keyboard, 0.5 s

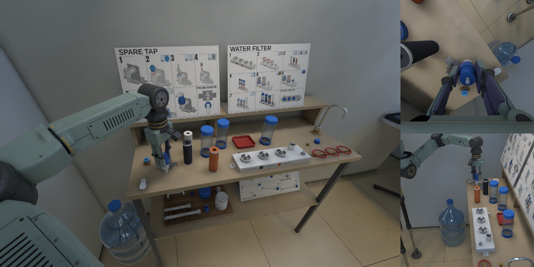R -138 423 450, 0 100 0, -48 0 -88, 33. Base. Camera 518, 0 57 82, 100 0 0

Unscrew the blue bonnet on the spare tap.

> r1 q60 x32
